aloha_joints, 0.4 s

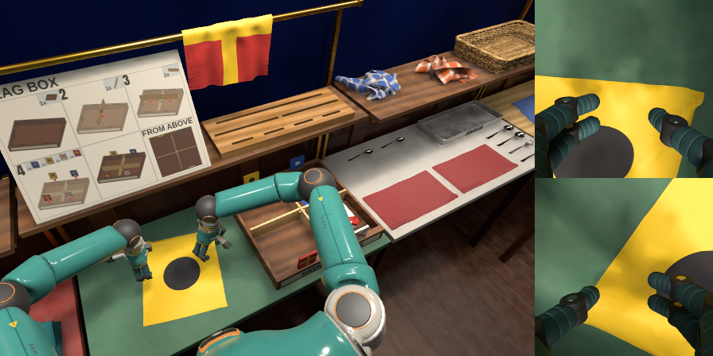R joints 102 48 -94 93 86 -65 -46, 531 -106 844, 14 2 -99, -42 91 -4, 43, tips 0 -31 145, 12 30 146, -12 29 147. L joints 106 44 -100 86 89 -60 -124, 570 100 845, 20 -1 -98, 97 -17 20, 44, tips 0 31 146, 12 -30 147, -12 -29 147. Torso joints 452. Base. Camera -85 40 1795, 61 -35 -71, -48 -88 2
[1.855, 0.770, -1.751, 1.496, 1.547, -1.048, -2.162, 0.35, 0.000, 0.031, 0.146, 0.012, -0.030, 0.147, -0.012, -0.029, 0.147, 1.778, 0.843, -1.638, 1.631, 1.507, -1.137, -0.811, 0.34, 0.000, -0.031, 0.145, 0.012, 0.030, 0.146, -0.012, 0.029, 0.147, 0.452, 0.000, 0.000, 0.000]

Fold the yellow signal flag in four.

[1.840, 0.758, -1.741, 1.463, 1.596, -1.071, -2.225, 0.35, 0.000, 0.031, 0.146, 0.012, -0.030, 0.147, -0.012, -0.030, 0.147, 1.766, 0.837, -1.634, 1.621, 1.544, -1.139, -1.067, 0.35, 0.000, -0.031, 0.145, 0.012, 0.029, 0.146, -0.012, 0.029, 0.147, 0.452, 0.000, 0.000, 0.000]
